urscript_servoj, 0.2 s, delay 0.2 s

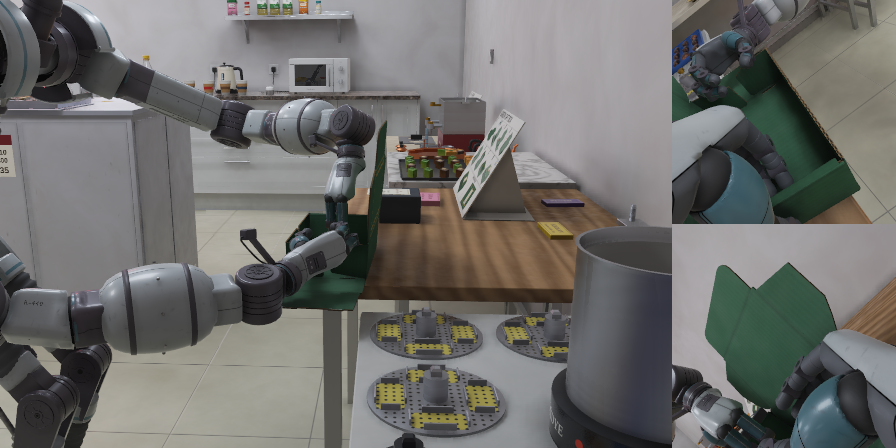R joints 41 35 -26 94 137 -36 -17, 700 -94 135, -9 100 -1, 98 9 20, 36, tips 29 33 153, 30 90 154, 7 90 154. L joints 86 37 -63 89 87 -77 -53, 730 109 90, 2 14 -99, 10 99 14, 31, tips 21 -34 154, 30 -85 154, 6 -85 154. Torso joints 428. Base. Camera 798 -1400 492, -5 97 -25, 100 5 -1
servoj([0.7183, 0.6175, -0.4456, 1.6333, 2.3950, -0.6325, -0.2988]) # right
rq_move(178) # right
set_thumb([0.029, 0.033, 0.153]) # right
set_index([0.030, 0.090, 0.154]) # right
set_middle([0.007, 0.090, 0.154]) # right
servoj([1.4995, 0.6481, -1.0957, 1.5503, 1.5250, -1.3459, -0.9272]) # left
rq_move(189) # left
set_thumb([0.021, -0.034, 0.154]) # left
set_index([0.030, -0.085, 0.154]) # left
set_middle([0.006, -0.085, 0.154]) # left
set_torso([0.428])
set_base([0.000, 0.000, 0.0000])

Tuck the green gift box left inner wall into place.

servoj([0.7075, 0.6003, -0.4373, 1.6162, 2.4037, -0.6442, -0.3149]) # right
rq_move(162) # right
set_thumb([0.021, 0.026, 0.153]) # right
set_index([0.030, 0.089, 0.154]) # right
set_middle([0.006, 0.089, 0.154]) # right
servoj([1.5015, 0.6504, -1.0967, 1.5453, 1.5214, -1.3499, -0.9331]) # left
rq_move(255) # left
set_thumb([0.024, -0.061, 0.145]) # left
set_index([0.030, -0.066, 0.150]) # left
set_middle([0.006, -0.075, 0.151]) # left
set_base([0.000, 0.000, -0.0004])
